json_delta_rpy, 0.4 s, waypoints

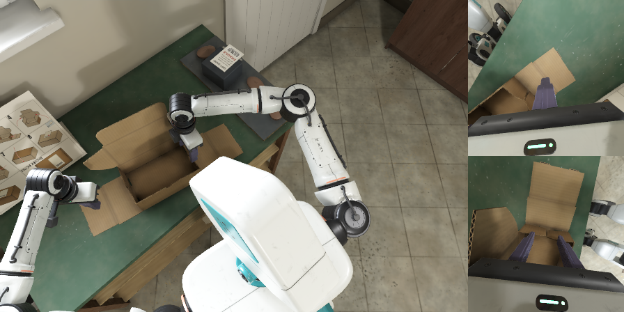R 496 -14 90, 1 6 -100, -100 -5 -1, 61. L 477 320 92, 0 -6 -100, 47 88 -5, 0. Base. Camera 52 79 1052, 33 -21 -92, -51 -86 1

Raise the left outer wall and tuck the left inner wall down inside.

{"right": {"position": {"x": -0.1, "y": -1.8, "z": -15.2}, "rotation": {"roll": -0.5, "pitch": 0.3, "yaw": 1.0}, "grip": 0.47}, "left": {"position": {"x": 12.8, "y": 83.9, "z": -51.3}, "rotation": {"roll": 3.6, "pitch": 0.3, "yaw": 21.6}}}
